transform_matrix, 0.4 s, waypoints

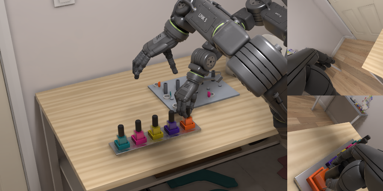R 452 -134 66, 0 0 -100, 44 90 0, 13, tips 12 27 104, 20 53 105, 5 51 104, -8 33 49, -18 34 44. L 432 217 412, 0 0 -100, -93 -38 0, 81, tips 13 10 103, 18 -89 104, 3 -90 105, -11 -90 102, -24 -88 86. Base. Camera 35 1256 993, 33 -80 -51, -93 -36 -4
right matrix: -0.900 0.435 0.002 0.452 0.435 0.900 -0.001 -0.134 -0.002 0.000 -1.000 0.066; gripper: 0.013; thumb: 0.012 0.027 0.104; index: 0.020 0.053 0.105; middle: 0.005 0.051 0.104; ring: -0.008 0.033 0.049; little: -0.018 0.034 0.044
left matrix: 0.380 -0.925 -0.001 0.432 -0.925 -0.380 0.002 0.217 -0.002 0.000 -1.000 0.412; gripper: 0.081; thumb: 0.013 0.010 0.103; index: 0.018 -0.089 0.104; middle: 0.003 -0.090 0.105; ring: -0.011 -0.090 0.102; little: -0.024 -0.088 0.086
base: 0.000 0.000 0.000

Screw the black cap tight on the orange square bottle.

right matrix: -0.444 0.896 -0.001 0.452 0.896 0.444 0.001 -0.134 0.001 0.000 -1.000 0.062; gripper: 0.000; thumb: 0.016 0.048 0.096; index: 0.018 0.043 0.101; middle: 0.005 0.043 0.100; ring: -0.008 0.034 0.048; little: -0.018 0.035 0.043
left matrix: 0.380 -0.925 -0.001 0.433 -0.925 -0.380 0.002 0.216 -0.002 0.001 -1.000 0.412
